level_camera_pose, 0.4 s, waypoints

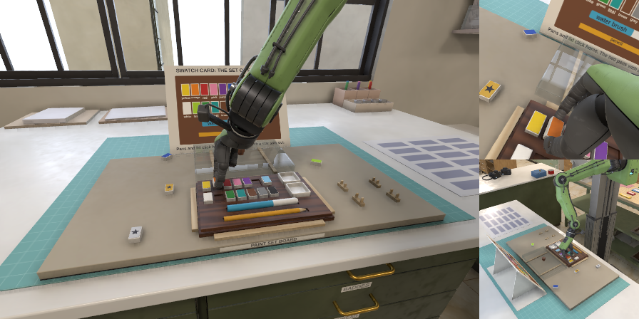R -46 278 468, -21 97 -11, -18 7 98, 15, tips 16 26 124, 16 66 125, 7 45 63, -11 43 56. Camera 337, 1 44 90, 100 -1 0
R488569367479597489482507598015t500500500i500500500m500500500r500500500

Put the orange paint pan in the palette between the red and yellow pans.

R489571368479597489481507598000t501512497i502488497m500499501
